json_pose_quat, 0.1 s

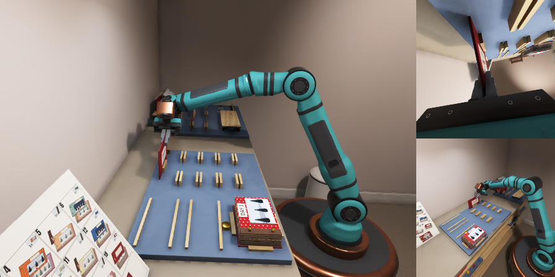R 13 -809 114, 91 -8 -40, 9 100 0, 4. Base. Camera 969 -741 532, -92 10 -38, 9 99 5
{"arm": {"position": [0.013, -0.809, 0.114], "rotation": [0.545, 0.037, 0.837, -0.025], "gripper": 0.004}, "base": [0.000, 0.000, 0.000]}

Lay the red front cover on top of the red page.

{"arm": {"position": [0.013, -0.809, 0.122], "rotation": [0.545, 0.036, 0.837, -0.026], "gripper": 0.000}}
